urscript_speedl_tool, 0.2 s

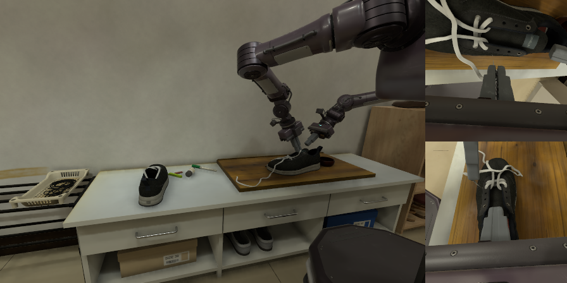R 481 252 975, -71 64 -28, -36 0 93, 0. L 406 263 906, 47 88 3, 79 -43 43, 2. Base. Camera 808, 1 25 97, 100 -2 0

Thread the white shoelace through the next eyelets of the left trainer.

speedl(in_tool([-0.001, -0.001, -0.002, 0.00, 0.00, 0.00]), a=5) # right
rq_move(255) # right
speedl(in_tool([0.018, -0.007, -0.006, -0.53, -0.44, -0.06]), a=5) # left
rq_move(247) # left
set_base([0.000, 0.000, 0.00])
